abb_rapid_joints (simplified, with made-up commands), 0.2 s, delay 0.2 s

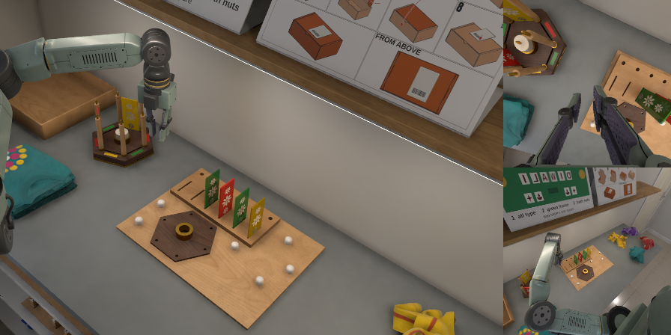R joints -53 113 82 94 67 96 -64, 732 24 180, 0 1 -100, 36 -93 -1, 20. Torso joints 610. Base. Camera -28 -775 1025, 63 41 -66, 61 -79 9
MoveAbsJ [-53.2,112.9,81.9,93.5,66.6,96.5,-64.2], v10, fine, tool0;
g_MoveTo 20.0;
Set_torso [610.2];
Set_base [0.0,0.0,0.0];

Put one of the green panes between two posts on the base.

MoveAbsJ [-40.8,112.3,83.3,91.4,67.3,95.6,-60.6], v300, fine, tool0;
Set_base [0.1,-0.1,0.0];
